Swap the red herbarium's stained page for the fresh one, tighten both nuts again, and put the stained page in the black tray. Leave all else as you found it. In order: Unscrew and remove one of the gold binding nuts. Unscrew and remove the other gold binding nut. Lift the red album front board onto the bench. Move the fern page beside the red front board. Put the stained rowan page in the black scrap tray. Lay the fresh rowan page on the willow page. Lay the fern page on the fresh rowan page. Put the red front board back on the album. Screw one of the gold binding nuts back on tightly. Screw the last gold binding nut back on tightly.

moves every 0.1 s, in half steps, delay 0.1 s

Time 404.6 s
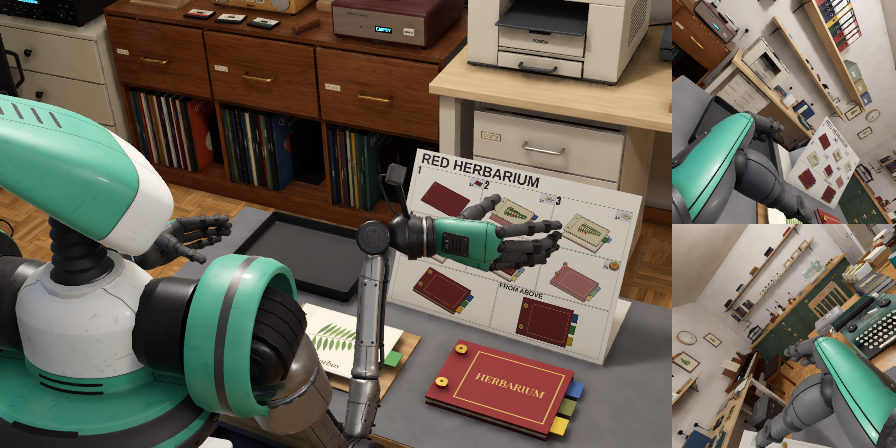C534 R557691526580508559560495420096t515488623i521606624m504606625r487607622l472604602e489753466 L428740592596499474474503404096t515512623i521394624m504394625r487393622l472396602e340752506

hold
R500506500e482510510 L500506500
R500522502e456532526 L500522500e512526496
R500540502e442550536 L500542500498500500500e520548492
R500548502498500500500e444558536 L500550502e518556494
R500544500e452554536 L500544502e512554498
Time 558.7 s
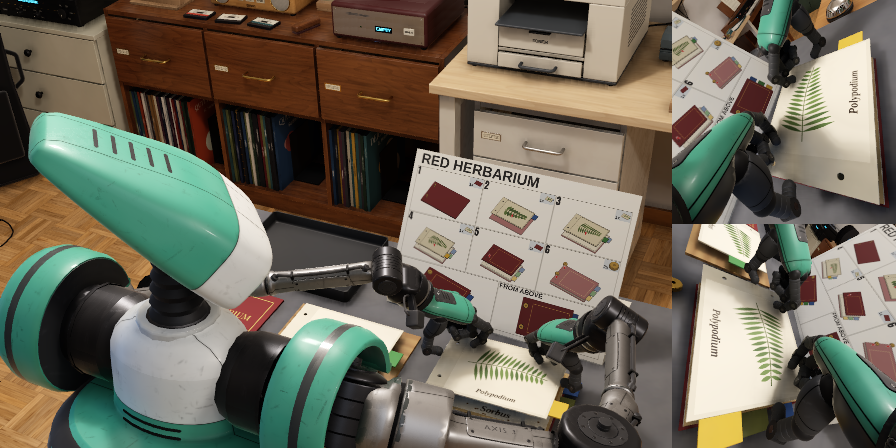C534 R572773529497600503450496586030t515516607i516578607m506544574r490540566l478539559e562711431 L535772548504600501402504481030t515485608i516422608m506457574r490460566l478461559e424732546

R406478544e502496518 L434472528498500500500
R388488552t506503496 L418484536
R384494554 L412490538i499500500
R382496555t507503496 L412492538
R382496555 L412494538
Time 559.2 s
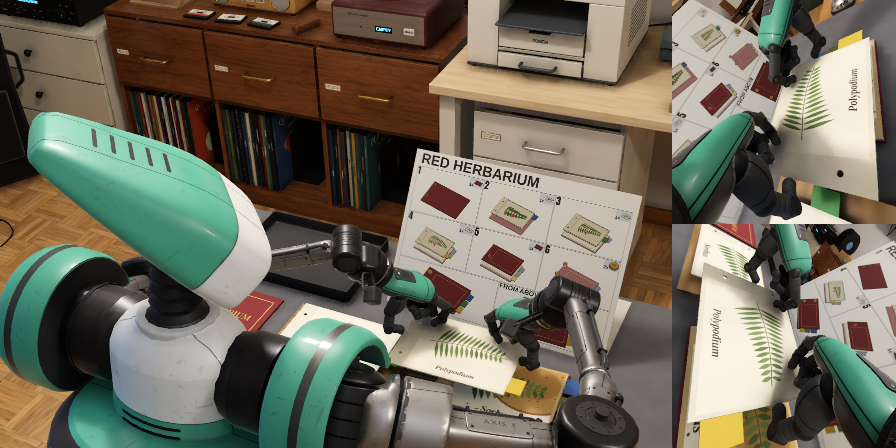C534 R552770540497600502450496587030t515516607i516578607m506544574r490540566l478539559e562713437 L514768558504600501402504482029t515483607i516422608m506457574r490460566l478461559e402731553

R382494555 L412494538t507498496
R382494555e492514560 L412494538
R382494555 L412494540498500500500
R382496555502504502500t508504495 L412494540
R382494553 L414494540t507498496
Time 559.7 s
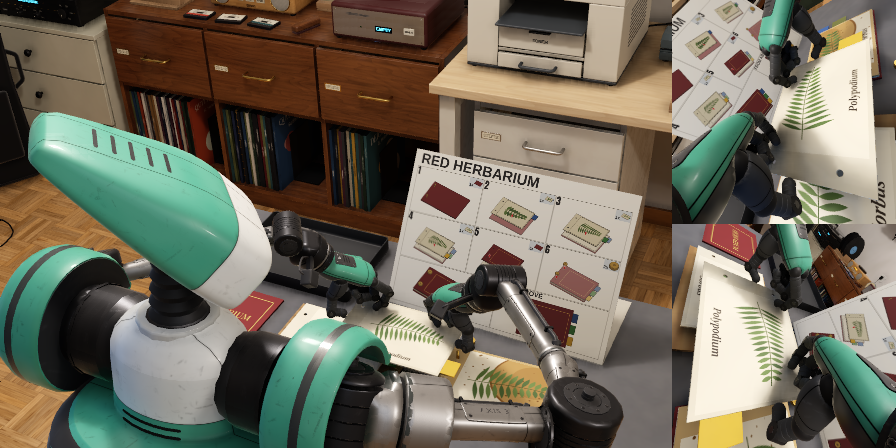C534 R527770552497600502450497587030t515516607i516578607m506544574r490540566l478539559e560717451 L489768571503600501402503482029t516483607i516422608m506457574r490460566l478461559e379729554

R382494553 L414494540498500498500e424474490
R380494553 L414494538
R380494555e462514582 L414494538i500499499
R380492553e456510584 L414496538t508498496
R380492553502502502500e450510582 L416496540i500500499
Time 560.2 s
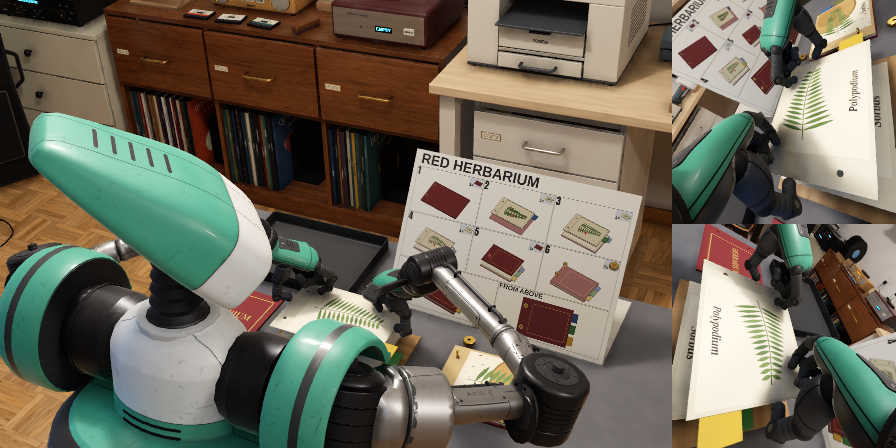C534 R502770565497600502451496587029t516516607i516578607m506544574r490540566l478539559e552721470 L464768584504600501402504483029t516483607i516422607m506457574r490460566l478461559e359722549

R380494553e442512582 L416496540t507499496i500500501
R382492553t506503495e436508580 L416494540
R380492551 L416496540
R382492551502504502500t506502496 L416496540498500500500
R382492553 L414496540
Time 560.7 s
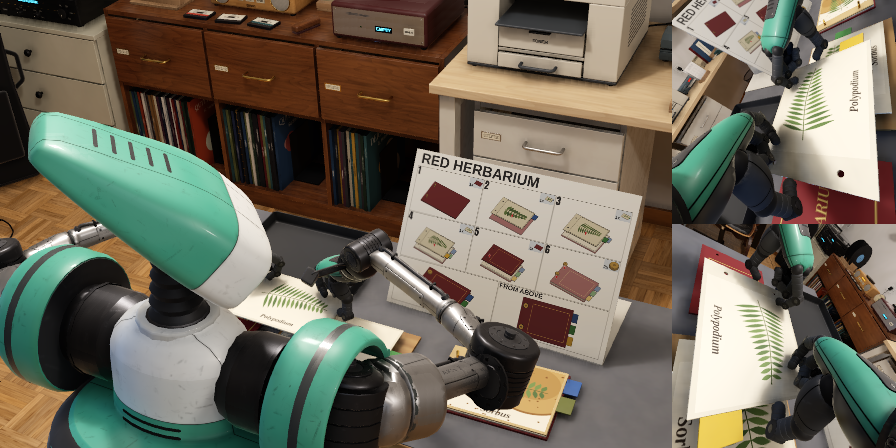C534 R477770578496600502451497587029t516517607i516578607m506544574r490540566l478539559e538723488 L439768597504600501401504483030t516484607i516422608m506457574r490460566l478461559e347716544

R382492553t505502496 L414496540t506498496
R380492551 L414498540
R384496548e402488558 L418502540
R392514544e406480550 L428520536t505498496
R408532536e416474542 L442538528
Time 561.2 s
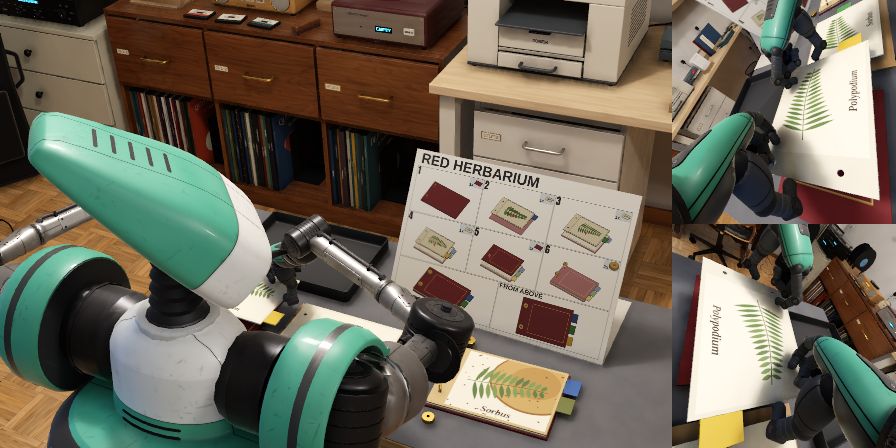C534 R453771591497600502452497588029t516517607i516578607m506544574r490540566l478539559e516722503 L414768610504600500401504484030t516484607i516422608m506457574r490460566l478461559e342712540

R434542524t505501496e434480528 L466548516
R456536516e454494514 L490544506
R474520508i500501501 L506528498500500500500
Lt505498496
R482492500t505501497
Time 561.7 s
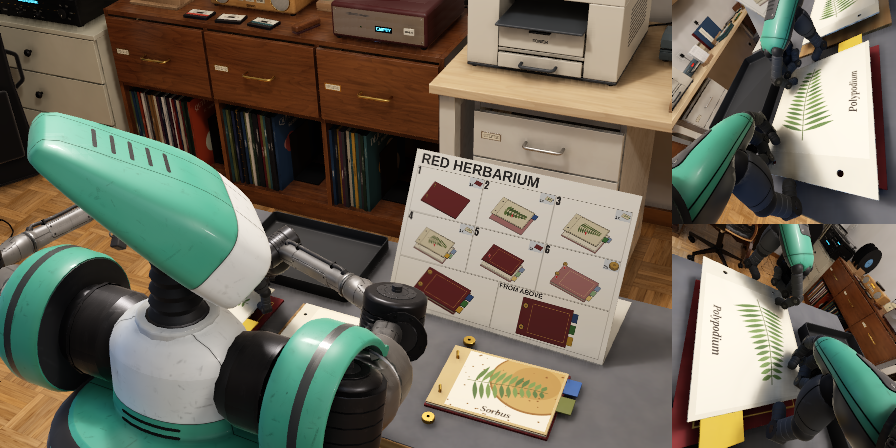C534 R444781595497600503452496588029t516517607i516578608m506544574r490540566l478539559e508720506 L406778614503600500401503485030t516484607i516422608m506457574r490460566l478461559e343715540

hold
R482492500500502502500
hold
Rt504502497
hold
R484494500i500499500 L514500492500498498500t504498496
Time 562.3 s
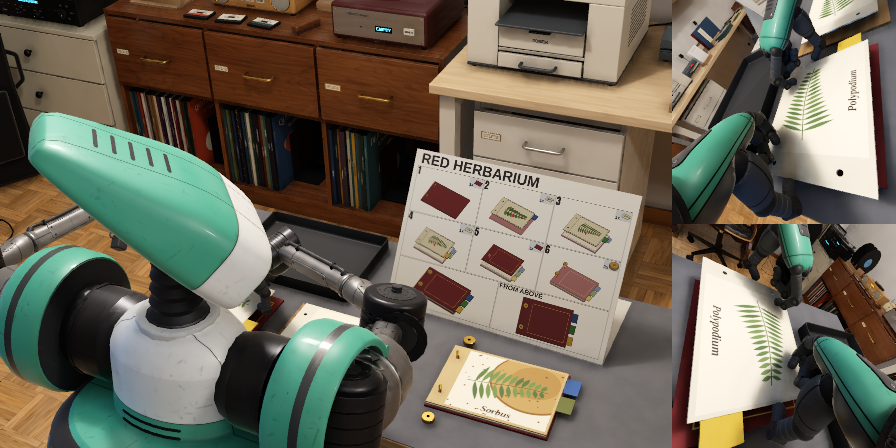C534 R443781595497600503452496588030t515516607i516578608m506544574r490540566l478539559e508720506 L406778614503600500401503484030t516484607i516422608m506457574r490460566l478461559e343715540

R482498500504502498500 L514506494502500494500
R480504500506504496500 L514512496504502492500
R480506500508504494500 L512516496506502490500
R480506500508504494500 L512518496506500490500t505499497
R482506500506504496500 L514516496504500492500
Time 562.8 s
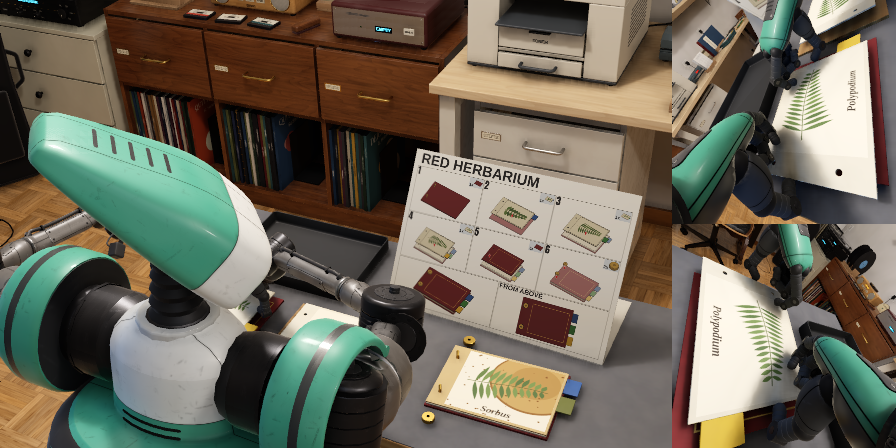C534 R443783596502600507454494589030t514516607i516578608m506544574r490540566l478539559e507721506 L405781615509600504401509486029t515484607i516422608m506457574r490460566l478461559e342716539

R482506498504502498500t506502497 L514514494504500494500
R484502500502502500500
L514502494500500498500
L516498494
hold
